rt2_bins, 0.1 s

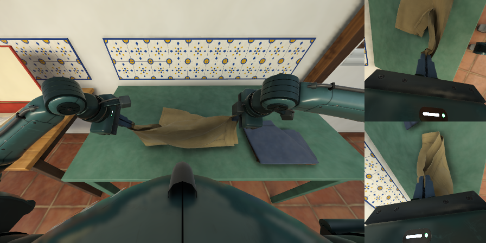R 430 -198 1046, 50 2 -87, -87 8 -49, 3. L 403 199 1040, 42 -20 -89, -90 2 -43, 2. Base. Head 0 48. Camera 108 0 1380, 67 0 -74, 0 -100 0

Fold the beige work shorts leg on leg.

0 121 128 122 128 133 127 252 123 128 125 129 134 127 255 128 128 128 128 128
